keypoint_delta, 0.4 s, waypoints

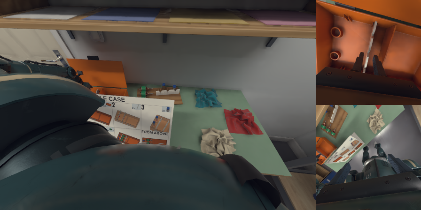R 128 -29 148, 0 100 0, 82 0 -57, 110. L -471 519 514, 2 99 16, 99 0 -11, 28. Base. Head 35 50. Camera 591, 0 77 64, 100 0 0

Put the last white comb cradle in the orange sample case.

R500500500 L525460472511494513516493532 B500500500 E499500
